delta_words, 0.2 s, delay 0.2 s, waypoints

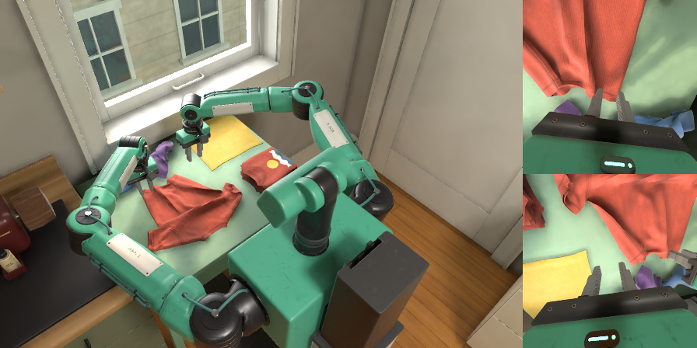R -233 1048 1045, -7 100 -6, -76 -9 -64, 33. L -402 1120 946, 1 100 0, -85 1 -53, 26. Base. Camera 1912, 0 74 67, 100 -1 0

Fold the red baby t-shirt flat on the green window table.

R away 1 close 1 L right 1 down 13 away 1 B500500500
